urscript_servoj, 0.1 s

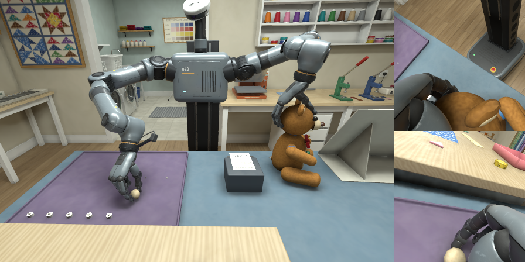R joints 60 61 -68 90 -131 51 -99, 646 -167 26, 10 26 -96, 94 -35 1, 14, tips 16 24 123, 25 65 125, 6 45 64, -14 42 56. L joints -32 112 41 118 124 -84 -70, 413 379 219, 5 43 -90, 18 89 43, 96, tips 17 14 121, 29 -104 123, 6 -107 123, -17 -98 121. Torso joints 625. Base. Camera 1102 101 469, -90 -11 -42, -11 99 -2
servoj([1.0409, 1.0694, -1.1866, 1.5729, -2.2918, 0.8902, -1.7219]) # right
rq_move(218) # right
set_thumb([0.016, 0.024, 0.123]) # right
set_index([0.025, 0.065, 0.125]) # right
set_middle([0.006, 0.045, 0.064]) # right
set_ring([-0.014, 0.042, 0.056]) # right
servoj([-0.5651, 1.9624, 0.7104, 2.0529, 2.1640, -1.4657, -1.2207]) # left
rq_move(0) # left
set_thumb([0.017, 0.014, 0.121]) # left
set_index([0.029, -0.104, 0.123]) # left
set_middle([0.006, -0.107, 0.123]) # left
set_ring([-0.017, -0.098, 0.121]) # left
set_torso([0.625])
set_base([0.000, 0.000, 0.0000])

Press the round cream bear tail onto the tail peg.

servoj([1.0411, 1.0681, -1.1872, 1.5718, -2.2924, 0.8899, -1.7229]) # right
rq_move(255) # right
set_thumb([0.019, 0.040, 0.119]) # right
set_index([0.024, 0.049, 0.120]) # right
set_middle([0.006, 0.045, 0.063]) # right
set_ring([-0.013, 0.042, 0.056]) # right
servoj([-0.5648, 1.9639, 0.7105, 2.0522, 2.1636, -1.4655, -1.2208]) # left
rq_move(21) # left
set_thumb([0.018, -0.034, 0.122]) # left
set_index([0.025, -0.062, 0.124]) # left
set_middle([0.006, -0.082, 0.124]) # left
set_ring([-0.015, -0.090, 0.122]) # left
